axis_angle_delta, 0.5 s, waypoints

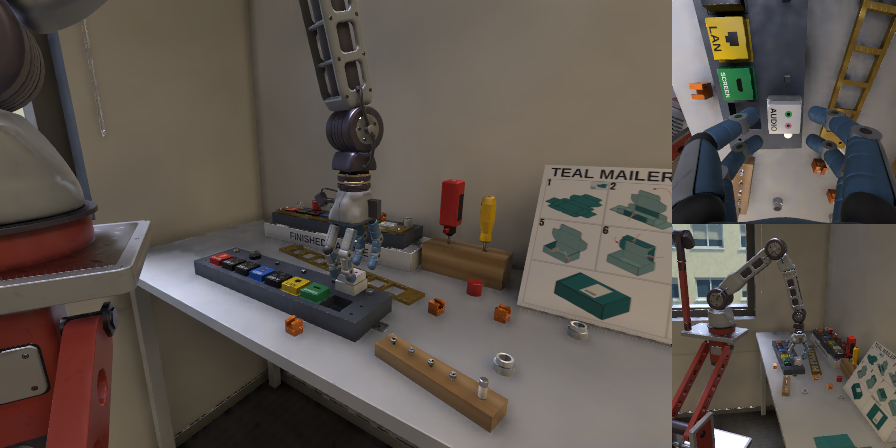R 301 -458 87, 1 -1 -100, 48 -88 1, 54, tips 19 -35 146, 18 35 146, -18 34 146, -18 -34 146. Camera -221 -188 324, 88 -39 -25, -41 -91 -1

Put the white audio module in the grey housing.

position: 0.6 0.2 -1.1; rotation: 0.24 0.30 -0.93 2.0; gripper: 5.4; thumb: 0.0 0.0 0.0; index: 0.0 0.0 0.0; middle: 0.0 0.0 0.0; ring: 0.0 0.0 0.0
